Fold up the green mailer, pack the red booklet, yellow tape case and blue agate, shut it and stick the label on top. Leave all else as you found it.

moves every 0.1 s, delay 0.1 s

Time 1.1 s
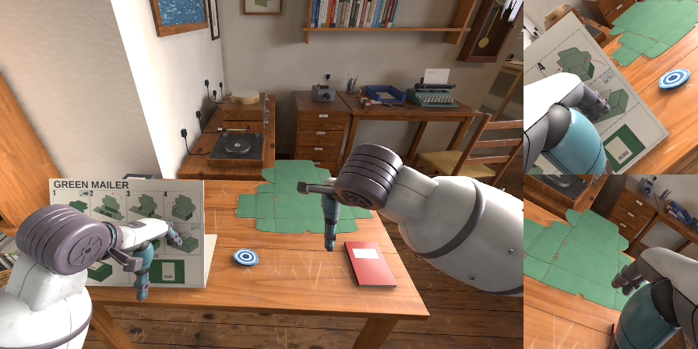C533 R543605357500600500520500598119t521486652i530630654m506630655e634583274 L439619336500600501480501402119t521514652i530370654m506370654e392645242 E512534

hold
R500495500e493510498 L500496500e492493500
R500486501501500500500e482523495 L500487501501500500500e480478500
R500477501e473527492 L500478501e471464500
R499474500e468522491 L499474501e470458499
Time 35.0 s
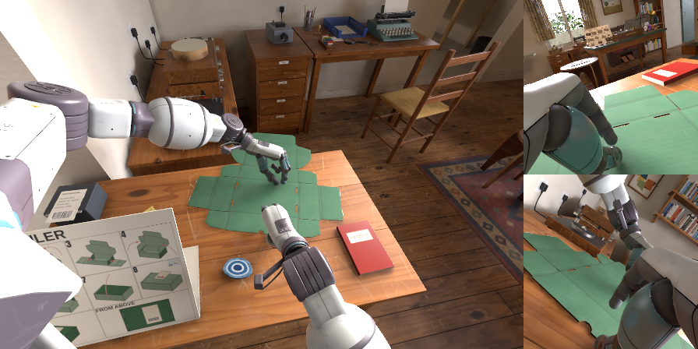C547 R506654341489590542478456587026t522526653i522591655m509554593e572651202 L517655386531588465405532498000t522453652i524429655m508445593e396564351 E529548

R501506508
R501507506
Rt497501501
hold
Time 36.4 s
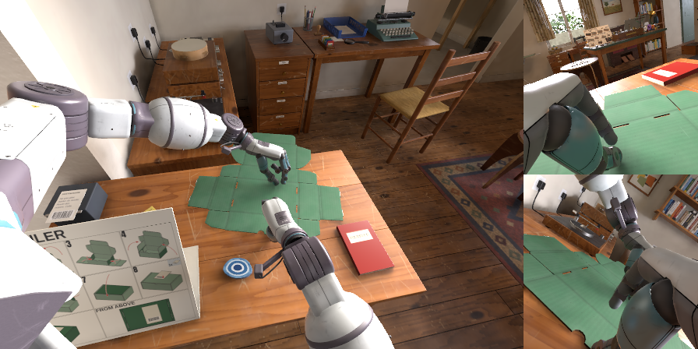C547 R506653344489591541479458588034t524519654i522591655m509554593e572651205 L517655386531588465405532498000t522454652i524429655m508445593e396565352 E529548

R504499506506499500500t492515498
R503496506506500500500t492516498
R502492506505500500500t494517497
R502489506505500501500t495518497 Lt493530503
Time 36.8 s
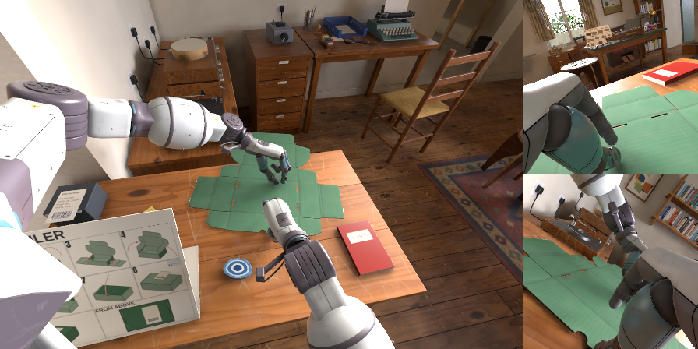C547 R507651344488588545479453586033t520519654i522591655m509554593e571652202 L517655386531588465405532498000t520453652i524429655m508445593e396564351 E529549

R502487509t497519497
R503487512502499500500t497520497
R503486516 Lt495529504
R502488515t502502500 Lt496528504
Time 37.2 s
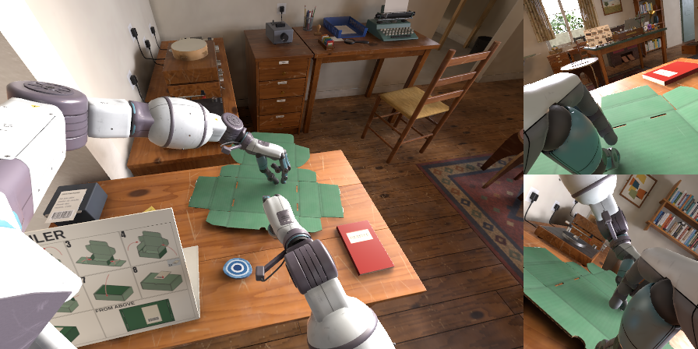C547 R508645346488587548479450584018t517534652i522591655m509554593e572651205 L517655386531589465405532499000t519454652i524429655m508445593e396564351 E529548

R501492510t504490502
Rt504488502 Lt495527504
hold
Lt496527504
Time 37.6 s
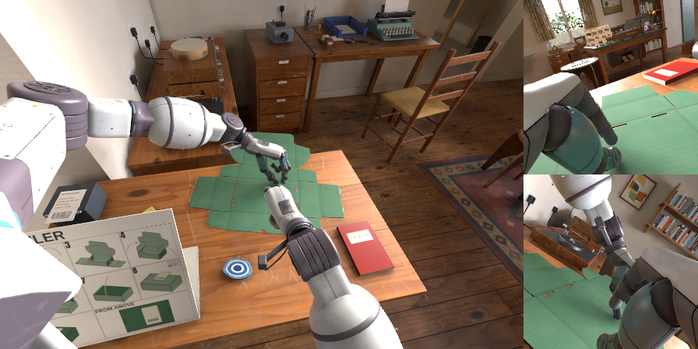C547 R508642349488587548479450584025t520527653i522591655m509554593e573651208 L517655386531589465405532498000t521453652i524429655m508445593e396564351 E529548

Lt496526504
R500502500500503500500
R502502496499507500500 Lt497526505
R503502491498513500500e474508486 Lt497525505
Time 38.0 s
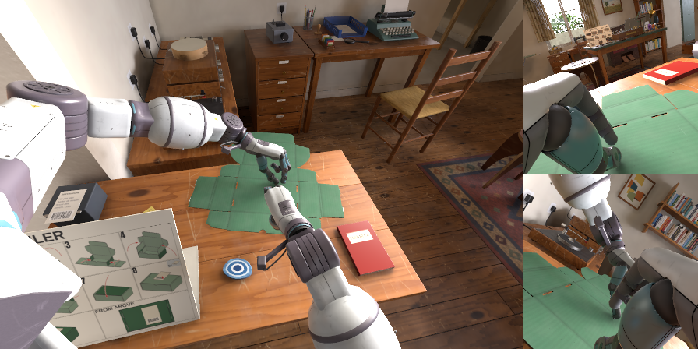C547 R508643348489587549482450585027t521525653i522591655m509554593e569652206 L516655386531589465405532498000t521453652i524429655m508445593e396564351 E529549

R504502488498519499500e470508485 L497517496499500500500
R504508485497520499500e464508480 L498517496
R503518484497517499500e464507475 Lt497527504
R503523488497511500500e474504477
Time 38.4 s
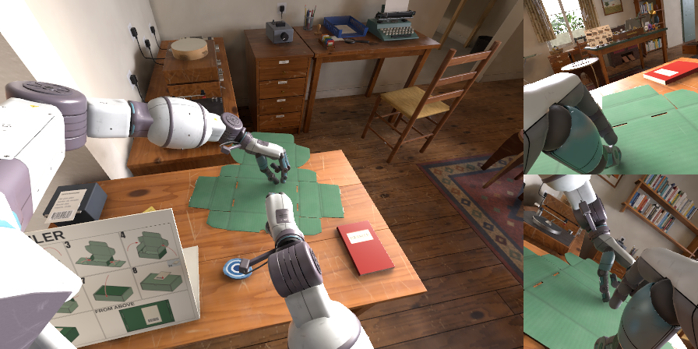C547 R510645342501588547503453588027t521525653i522591655m509554593e557655198 L516655387531589466405533498000t521452653i524429655m508445593e396564351 E529549

R502521495e487502485 Lt497528504
R501517501
R500518504 Lt497529504
R500515508
